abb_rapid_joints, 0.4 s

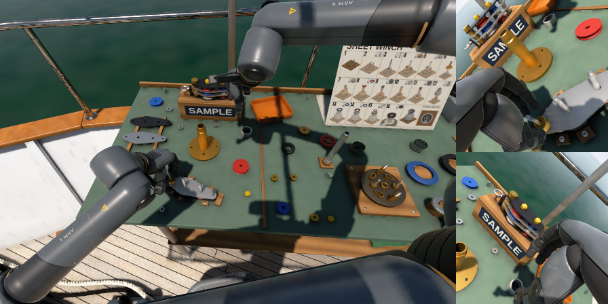R joints 95 68 -92 105 -111 58 -114, 580 -116 209, 0 0 -100, 100 1 0, 47, tips 17 14 124, 26 78 125, 6 78 125, -13 40 66. L joints 7 44 -39 131 22 -70 27, 457 110 60, -1 2 -100, -87 50 2, 28, tips 16 -25 124, 26 -70 125, 6 -69 125, -13 -41 60. Torso joints 714. Base. Head -10 54. Camera 122 -12 609, 58 -10 -81, -17 -99 0
T_ROB_R: MoveAbsJ [94.8,67.9,-91.7,104.7,-110.7,57.7,-113.8], vmax, fine, tool0;
T_ROB_R: g_MoveTo 47.3;
T_ROB_R: Set_thumb [17.1,14.5,123.6];
T_ROB_R: Set_index [26.4,78.2,124.6];
T_ROB_R: Set_middle [5.6,78.3,124.6];
T_ROB_R: Set_ring [-13.1,40.1,66.4];
T_ROB_L: MoveAbsJ [6.8,43.8,-38.8,131.0,21.6,-70.2,27.3], vmax, fine, tool0;
T_ROB_L: g_MoveTo 27.8;
T_ROB_L: Set_thumb [16.4,-25.0,123.6];
T_ROB_L: Set_index [25.6,-69.6,124.9];
T_ROB_L: Set_middle [5.6,-69.0,124.7];
T_ROB_L: Set_ring [-13.3,-41.1,60.2];
Set_torso [713.9];
Set_base [0.0,0.0,0.0];
Set_head [-9.9,54.0];

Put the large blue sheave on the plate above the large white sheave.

T_ROB_R: MoveAbsJ [94.9,67.9,-91.7,104.6,-110.6,57.8,-113.9], vmax, fine, tool0;
T_ROB_R: g_MoveTo 47.7;
T_ROB_R: Set_thumb [16.4,14.3,123.5];
T_ROB_R: Set_index [26.7,78.9,124.6];
T_ROB_R: Set_middle [5.6,77.6,124.5];
T_ROB_R: Set_ring [-13.3,40.4,66.1];
T_ROB_L: MoveAbsJ [15.8,43.8,-32.7,135.6,31.6,-82.1,28.7], vmax, fine, tool0;
T_ROB_L: g_MoveTo 30.2;
T_ROB_L: Set_thumb [16.4,-24.3,123.6];
T_ROB_L: Set_index [25.6,-70.2,124.8];
T_ROB_L: Set_middle [5.6,-69.5,124.7];
T_ROB_L: Set_ring [-13.3,-40.5,65.6];
